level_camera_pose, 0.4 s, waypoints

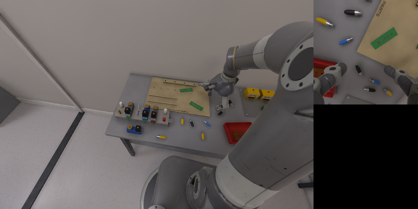R 315 587 430, 3 100 3, -24 -2 97, 75, tips 0 -50 176, 30 120 161, 0 48 178, -30 124 157. Camera 731, 0 83 56, 100 0 0
R579647357503600503476498597075t500500500i500500500m500500500r500500500

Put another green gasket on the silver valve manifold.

R569649367500600500426500567075t500499500i500503497
